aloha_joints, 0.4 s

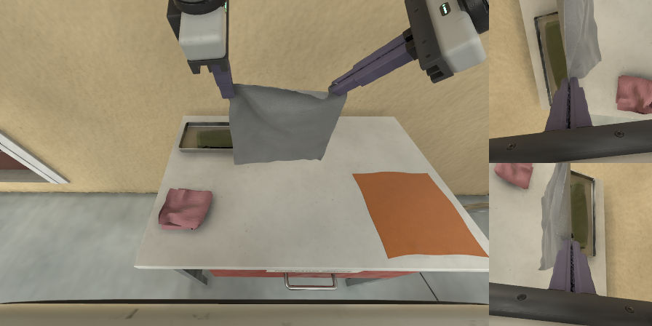R joints 115 65 -94 108 114 -67 -45, 490 -188 1132, 34 52 -78, 94 -11 33, 2. L joints 110 23 -81 100 90 -93 -12, 487 34 1126, 38 -9 -92, -93 -2 -38, 2. Torso joints 366. Base. Head 0 52. Camera 145 0 1328, 62 0 -79, 0 -100 0
[1.919, 0.394, -1.422, 1.742, 1.576, -1.623, -0.210, 0.02, 2.010, 1.133, -1.635, 1.890, 1.998, -1.172, -0.784, 0.01, 0.366, 0.000, 0.000, 0.000, 0.002, 0.907]

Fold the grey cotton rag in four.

[1.865, 0.407, -1.445, 1.735, 1.561, -1.598, -0.230, 0.01, 1.981, 1.127, -1.690, 1.879, 1.998, -1.125, -0.823, 0.00, 0.366, 0.000, 0.000, 0.000, 0.002, 0.908]
